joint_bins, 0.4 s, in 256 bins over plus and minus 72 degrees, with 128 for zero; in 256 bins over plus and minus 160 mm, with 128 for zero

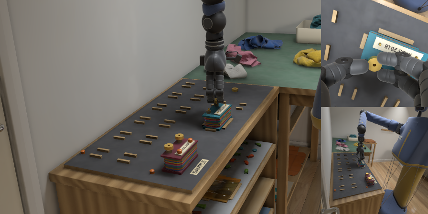R joints 104 33 -117 125 -68 -1 61, 591 -125 81, -1 -1 -100, -47 88 0, 12, tips 0 -20 158, 15 13 160, -15 16 161. Torso joints 699. Base. Camera -189 1099 617, 60 -72 -36, -78 -62 -6

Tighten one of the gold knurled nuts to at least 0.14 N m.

126 129 131 128 126 127 203 0 128 128 128 128 128 128 128 128 128 128 128 128 128
